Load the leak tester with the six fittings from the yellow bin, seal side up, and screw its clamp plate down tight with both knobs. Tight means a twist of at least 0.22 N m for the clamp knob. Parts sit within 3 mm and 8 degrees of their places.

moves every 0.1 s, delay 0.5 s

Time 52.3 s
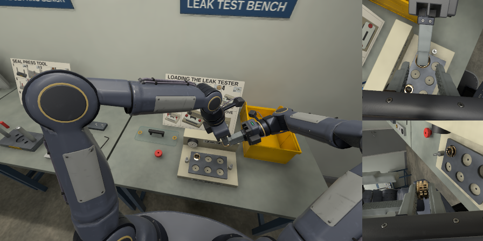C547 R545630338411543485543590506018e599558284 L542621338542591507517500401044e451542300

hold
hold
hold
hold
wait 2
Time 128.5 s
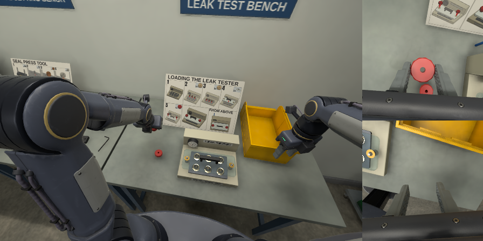C547 R595627323500600500599500517045e585538251 L470640366505589545600499491039e455535283

L556498476500499499500e536510477
L557499476500499500500
L557499476500499500500
L557498476500499499500
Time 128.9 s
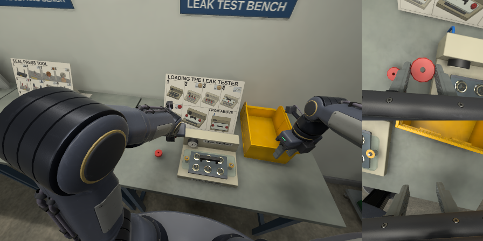C547 R595627323500600500599500517045e584538251 L494639355502589545600500494039e473535273

L555498477500499499500
L557499476500498499500
L550509478
L538524483
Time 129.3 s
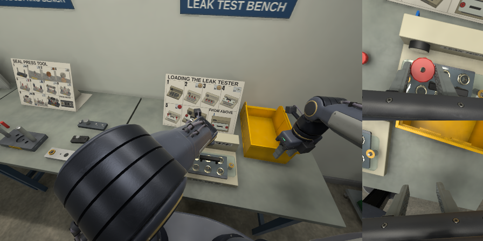C547 R595627323500600501599500517045e584538251 L520639345502589546600500496039e489539263

L524532490500500500500
L509530496
L500520499
L498508500
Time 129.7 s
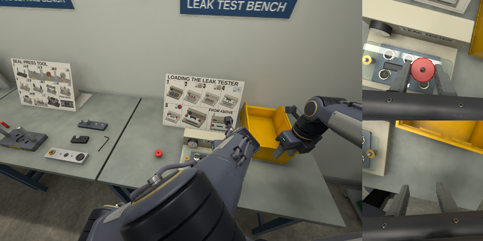C547 R595627323500600501599500517045e584538251 L545639334501589546600500499039e502547255

hold
hold
L498499499
hold
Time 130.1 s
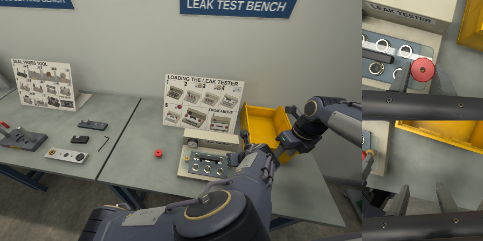C547 R594627323500600501599500517045e584538251 L557651329500589546600500499039e512556254

hold
L500502500
L500504501500499500500
L500506501
L499507500
L499506500
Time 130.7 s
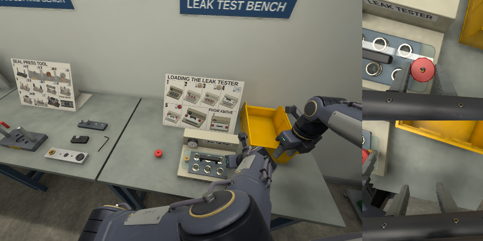C547 R594627323500600501599500517045e584538251 L556653330500589546600500499039e513557254

L499503500
L499501499
hold
hold
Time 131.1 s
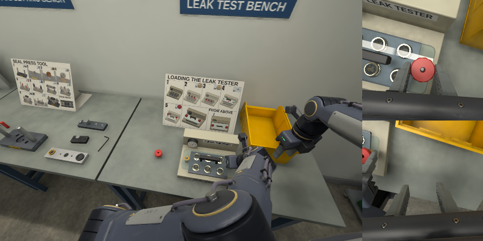C547 R594627323500600501599500517045e584538251 L557655330500589546600500500039e515558255

L499500500500500499514
L499500500500500499513
hold
L499500500500500500500
L499497499
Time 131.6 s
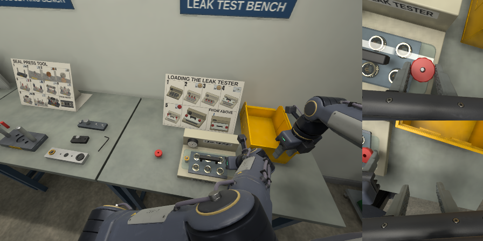C547 R594627323500600501599500517045e584538251 L557657330500589546600500500039e516559255

L499487499
L495477500500499499500
L482469503498497498500
L468466507495494497500
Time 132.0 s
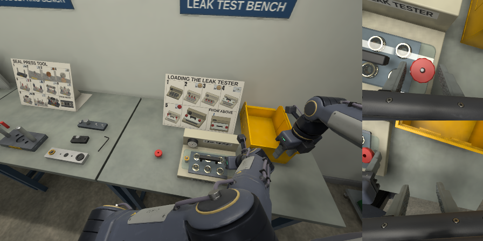C547 R594627323500600500599500517045e584538251 L557657330500589545600500500053e515559255

L454469511493490496500
L446476513492489496506
L441481514491488495500
L441487514490487496500
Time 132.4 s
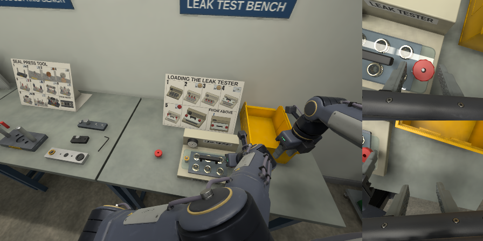C547 R594627323500600501599500517045e584538251 L555650331500589545600499501052e513556255

L440493514490486497500
L439498514491486497500
L439505514491487497500
L440513514491487498500
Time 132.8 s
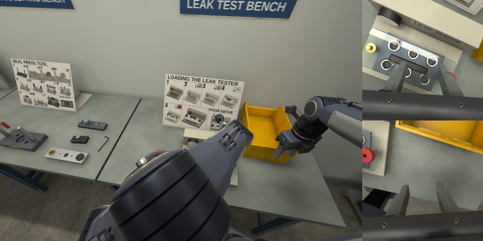C547 R594627323500600501599500517045e584538251 L535638336501594535599493516052e497544260

L445523513492487498500
L449532512492488499500
L453540510493489499500
L457543509494490500500
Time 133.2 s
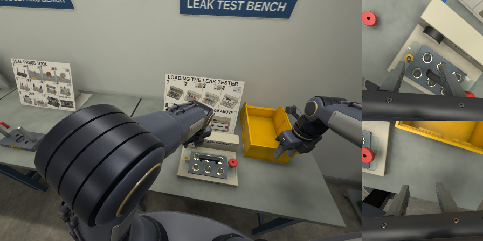C547 R595627323500600501599500517045e584538251 L509636342501598521593492537058e481537269

L461541509494491500500
L467535507495493500500
L482519504498496500500
L495505500
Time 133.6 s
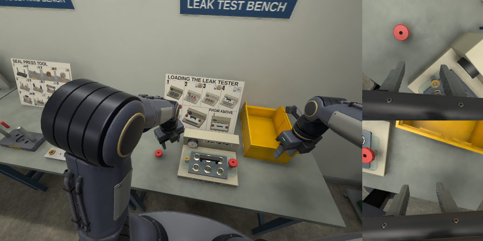C547 R595627323500600501599500517045e584538251 L486648348500600508584495554058e474537283

hold
hold
L499499500
hold
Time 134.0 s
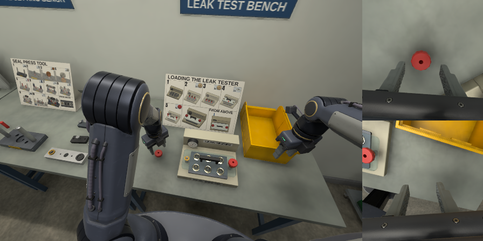C547 R595627322500600501599500517045e584538250 L471664351500600500577500564058e473544301

L499499500
L499499500
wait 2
L501505498
L502511496
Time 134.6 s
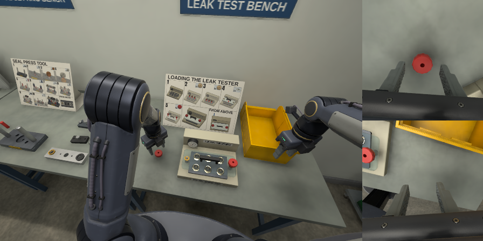C547 R595627322500600500599500517045e584538251 L471665352500600500577500564058e473545302

L502514496
L501513497
L500512498
L499512499
L500507499
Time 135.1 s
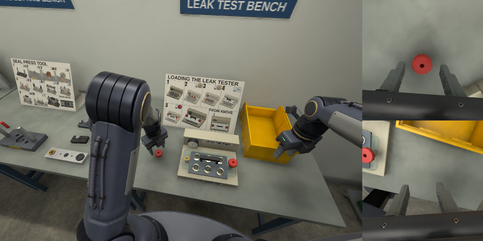C547 R595627323500600501599500517045e584538251 L471666352500600500577500564058e473545303

hold
hold
L499499499500500500460
L499499499500500500460
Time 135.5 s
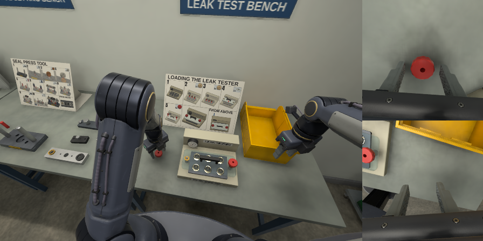C547 R595627323500600501599500517045e584538251 L471672351500600500577500564058e474548306

L499500500500500499460
hold
L499499499500500500500
L500499499
L500499499500500500460
L500500499500500500460
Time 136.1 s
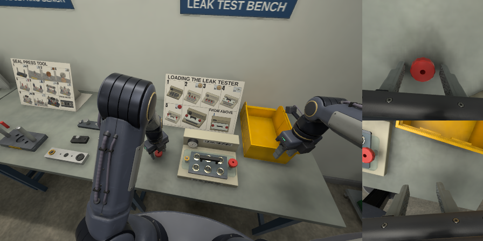C547 R595627322500600501599500517045e584538250 L471673351500600500577500564058e474549308

L499498500
L499492500
L499485499
L500477499
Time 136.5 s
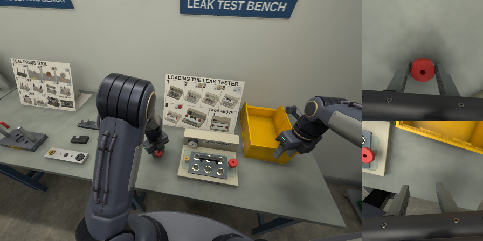C547 R595627322500600501599500517045e584538251 L471673351500600500577500564040e474549308

L500475499
L499483499
hold
hold
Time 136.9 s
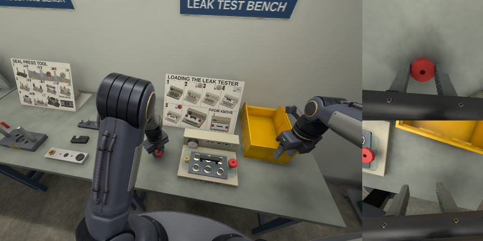C547 R595627322500600500599500517045e584538250 L471672351500600500577500564039e474548307

hold
L500499499
hold
L500499499
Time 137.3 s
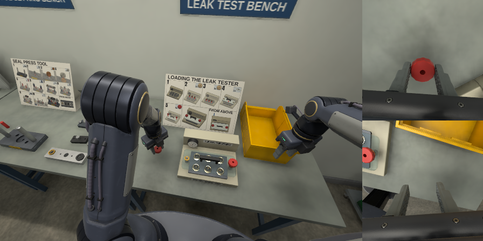C547 R595627323500600501599500517045e584538251 L471663351500600500577500564039e472544301

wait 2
R495502500500488500510 L505497497500494500500
R490504501500476499500 L509495495500487500500e514500492
R488506501500469499500 L512493494500482500500
R487506501500466500500 L513492494500480500500
R486506501500466500500 L514492494500480500500
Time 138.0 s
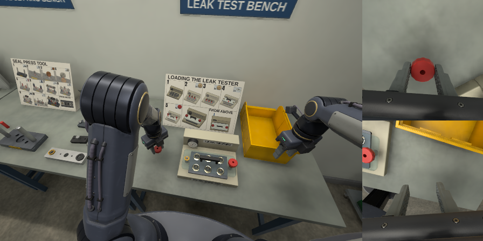C547 R595627322500600501599500517045e584538251 L471663351500600500577500564039e472544301

R486506501500466500500 L514493494500480500500
R486506501500466500500 L514492494500479500500
R487506501500466500500 L514492494500479500500
R487506502500466500500 L514492494500479500500
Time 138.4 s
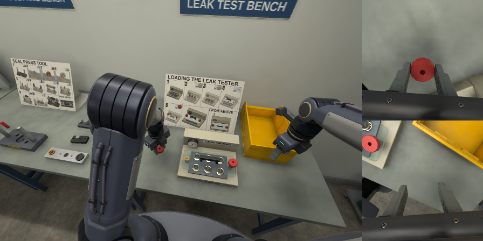C547 R591629323501600500589499545055e584538252 L475661349500600500565500576039e477544298

R486506501500466500500 L514492494500479500500
R486506501500466500500 L514493494500480500500
R486506501500465500500 L514492494500479500500
R486506502500465500500 L514492493500479500500
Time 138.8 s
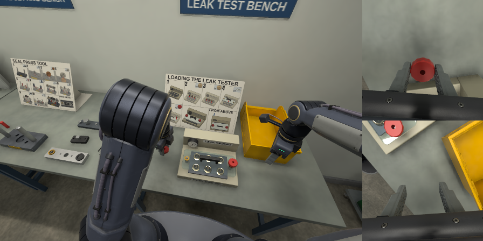C547 R586632324500600500555500584055e585538253 L481658347500600500538500593039e484544292

R487506502500466500500 L514492493500479500500
R487506501500466500500 L513492494500479500500
R486506501500466500500 L513492494500480500500
R486506501500466500500 L514492494501479500500
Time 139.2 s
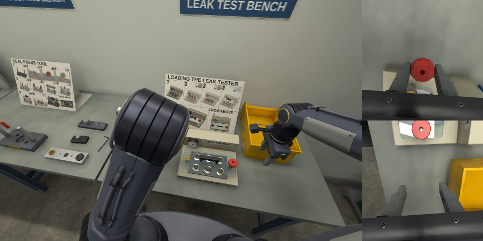C547 R580635325500600500506500600055e585539256 L488655345500600500507500600039e490544286

R486506502500466500500 L514493494501479500500
R486506502500465500500 L514492494500479500500
R487506501500466500500 L514492494500480499500e515509487
R486506501500466500500 L513493494500480500500
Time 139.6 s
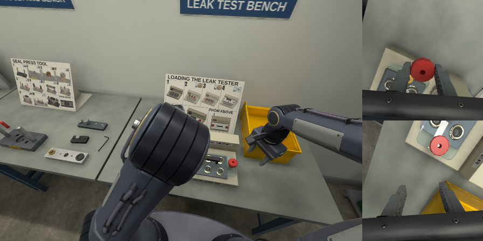C547 R574638326500600500455500589055e586540259 L494652342500600500475500597039e497546280

R486506501500466500500 L513495494500481500500
R486506502500466500500 L510504495500485500500
R487506502500467500500 L505513497500489500500
R487506501500468501500 L502516498
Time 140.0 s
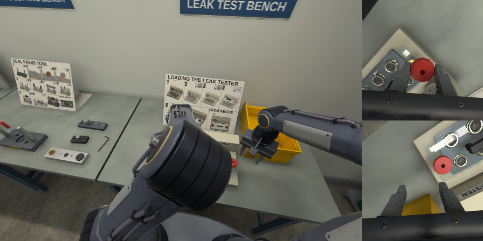C547 R569641327500600500416501555055e587541263 L501648340500600500446500584039e503548273

R489505501500472500500 L500514499500498499500
R493502500500484500500 L499507499
hold
R499499499
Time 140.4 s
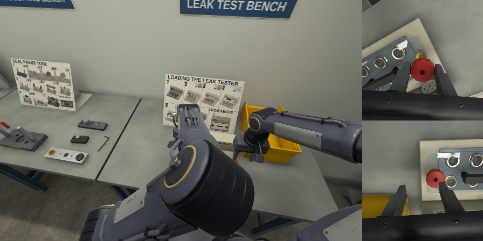C547 R563644328501600500400501506055e588543268 L506647338500600500425500566039e509552268

hold
hold
hold
hold
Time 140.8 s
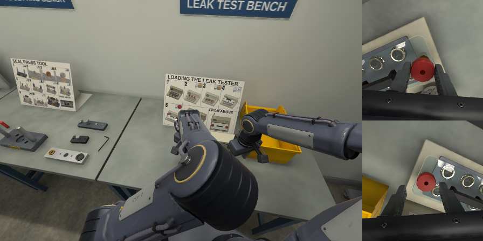C547 R559646329501600499405500467055e589545271 L507653338500600500421500562039e511554270

L498500499
hold
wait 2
R497506499501500500500 L499502500
R494514500 L499505500
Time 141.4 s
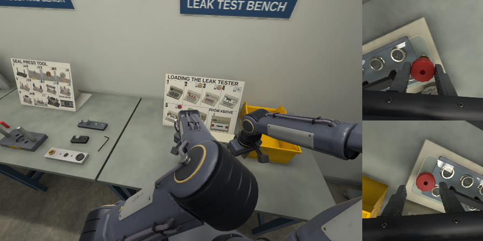C547 R559646329500600499405500467055e589545271 L507653338500600500422500562039e511554270

R493519500 L499506500500500501500
R495520499 L499507500
R497516499 L499506500
R498511500 L499504499
R499506499
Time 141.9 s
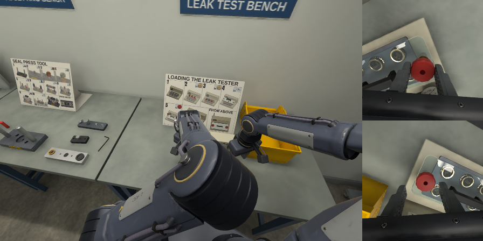C547 R559647329500600500405500467055e589545272 L507654338500600500421500562039e511554271

hold
hold
hold
hold
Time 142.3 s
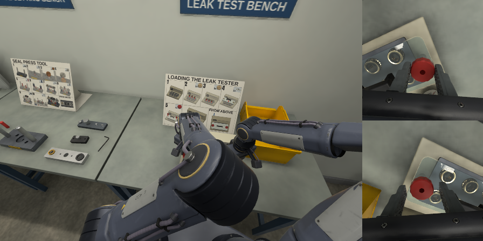C547 R557656329500600500406500467055e589548277 L507657338499600500422499562039e512556272

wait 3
R500499499500500500460
R500499499500500500460
R499499499500500500460
hold
hold
R499499499500500500460
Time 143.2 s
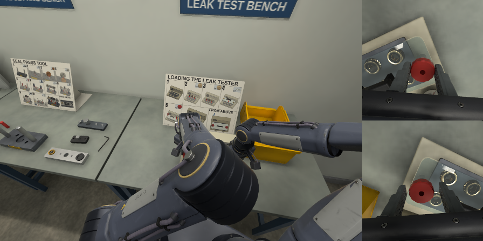C547 R557657329500600500405500467055e590548279 L507657338499600500422499562039e512556272

R498499499500500500490
R498499499500500500490
R498499499500512500490 L499502498500512499500
R498500499500533500500 L499502498500533500500
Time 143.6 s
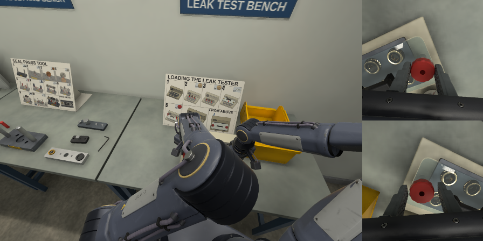C547 R557657329500600500405500467042e590548278 L507657338499600500422499562039e512556272

R498500499500548500500e487493499 L499502498500548500500
R498500499501552500500 L499502498499553500500
R498500499501554500500 L499502498499555500500
R498500499500553501500 L499502498499554500500
R498500499500554501500 L499502498499554500500
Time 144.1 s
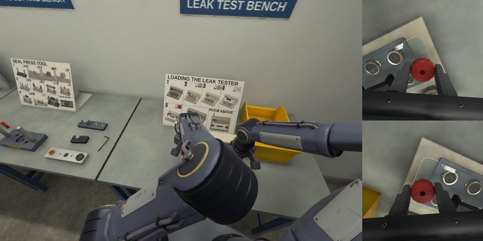C547 R557657329500600500403500474039e589548278 L507657338500600500426500567039e511555272

R498500499500554500500 L499502498499555500500e480491515
R498500499500554500500 L499502498499555500500
R499500499501553501500 L499502498499554500500
R499500499501554501500 L499502498499555500500
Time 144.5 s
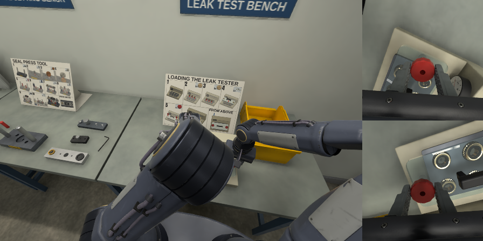C547 R557657329500600501412500547039e584545278 L507657338499600501492499600039e502549277

R499500498500553500500 L499502498499554500500
R499500498500553500500 L499502498499553500500
R499500498500554500500 L499502498499554501500
R499500498500554500500 L499502498499555501500
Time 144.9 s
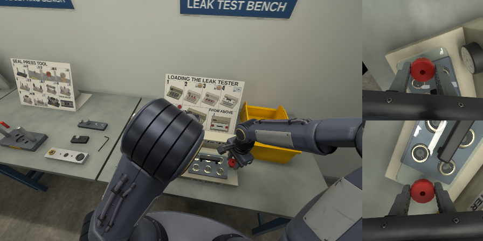C547 R557657329501600500473500596039e579543278 L507657338500600501566500575039e493544283

R498500498500554500500 L499502498500555500500e485501513
R498500498500552500500e482497500 L499502498500553500500
R498500498500553500500 L499502498500554501500
R498500498500553500500 L499502498500554500500
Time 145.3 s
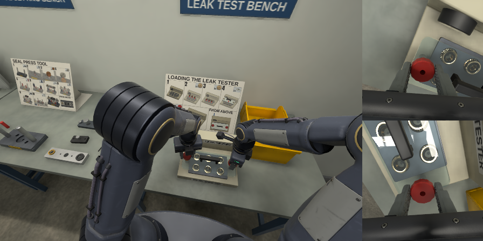C547 R557657329500600500550500586039e574542278 L507657338500600501600500505039e483542289

R498500498500553500500 L499502498500554500500
R498500498500554500500 L499502498500555500500
R498500498500553501500 L499502498500554500500
R498500498500553501500 L499502498500554501500
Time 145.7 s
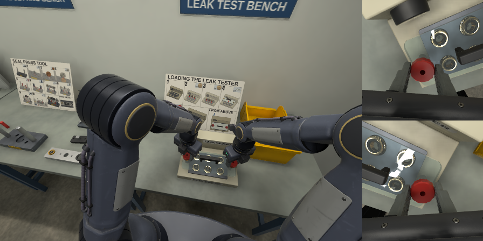C547 R557657329500600500597500523039e567540278 L507657338500600500572500431039e475541294

R497500498500552500500 L499502498500554501500
R497500498501553500500 L499502498500554500500e490505512
R497500498501554501500 L499502498499554500500
R497500498500552501500e474503502 L499502498499553500500
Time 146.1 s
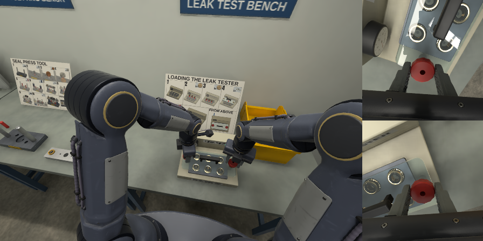C547 R557657329501600500584500446039e560539278 L507657338500600500500500400039e468542299

R497500498500553501500 L499502498500554500500
R497500498500552500500 L499502498500553500500
R497500498500554500500 L499502498499555500500
R497500499500554500500 L499502498499555500500
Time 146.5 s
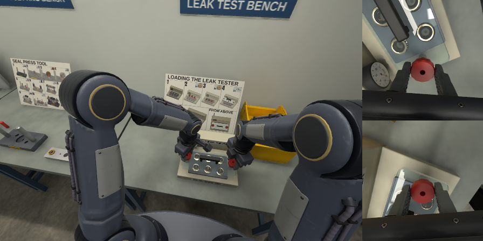C547 R557657329501600500519500402039e551539278 L507657338500600501428500431039e462544304

R498500499500554500500 L499502498500555500500
R498500499501541500500 L499502498500542500500
R498500499501520500500 L499502498500521501500
hold
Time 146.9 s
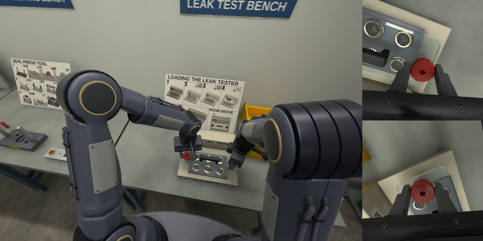C547 R557657329500600500444500417039e540541279 L507657338500600501400500502039e456546308

R498500499500500500500
hold
R500499499500500500500 L500499499500500500500
hold
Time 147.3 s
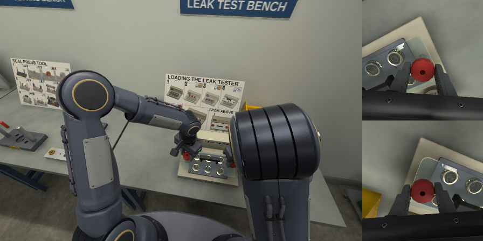C547 R558657329500600500403500477039e529544280 L507657338500600500428500569039e451550312

hold
hold
R499499499500499500515 L499499499500500500514
R499499499500499500509 L499499499500500500509
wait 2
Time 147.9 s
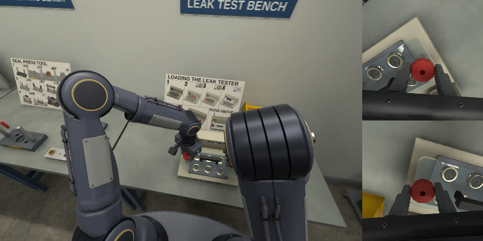C547 R558657329500600501402500483039e529544280 L507657338500600500431500573039e451550313

L500500499
R501500499
R500500499500492500500 L500500499500492500500
R499500499500471500500 L500501499500471500500
R499500499500454500500 L501501498500454500500
